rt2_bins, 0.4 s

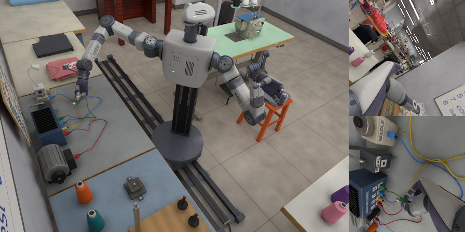R 446 -538 884, 88 43 -19, -3 -35 -94, 2, tips 15 35 124, 16 58 125, 7 45 64, -10 41 57, -22 42 52. L 448 433 1268, 96 -23 13, -24 -97 1, 96, tips 15 12 123, 21 -106 124, 4 -106 125, -13 -107 122, -28 -104 102. Base. Camera 1285 243 1851, -69 -16 -71, -30 95 8

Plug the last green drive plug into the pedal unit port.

0 124 98 125 174 130 91 255 128 128 128 128 128 128 128 128 128 128 128 128 128 128 128 128 128 128 128 128 128 0 128 128 128 128 128 128 128 128 128 128 128 128 128 128 128 128 128 128
